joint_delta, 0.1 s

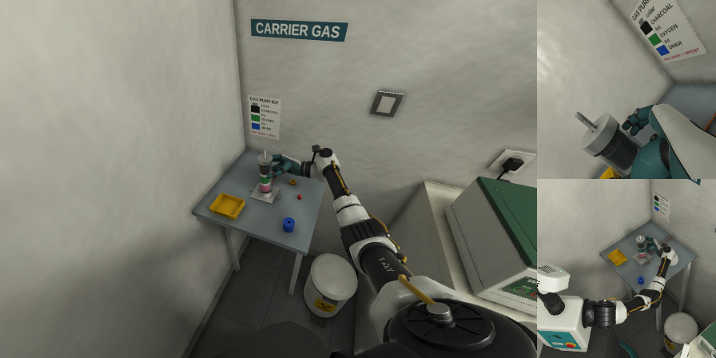R joints 39 32 59 102 -66 8, 625 -286 133, 8 98 -18, 100 -8 0, 69, tips 15 5 124, 24 88 126, 6 88 126, -10 40 66, -21 39 59. Torso joints 360. Base. Head -25 40. Camera 83 -40 618, 67 -32 -67, -42 -91 1

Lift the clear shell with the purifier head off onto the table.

R502500496500498497501t500500500i500501500r500500500l500500500 B500500500 E501500
